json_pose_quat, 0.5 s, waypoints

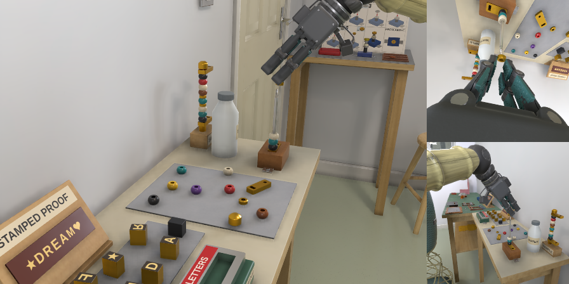R 617 -351 207, 61 22 -76, -18 97 14, 16. Camera 327 518 399, 41 -83 -36, -89 -45 2
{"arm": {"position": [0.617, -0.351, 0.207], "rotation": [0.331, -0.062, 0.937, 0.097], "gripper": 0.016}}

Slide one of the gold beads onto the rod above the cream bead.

{"arm": {"position": [0.622, -0.351, 0.185], "gripper": 0.009}}
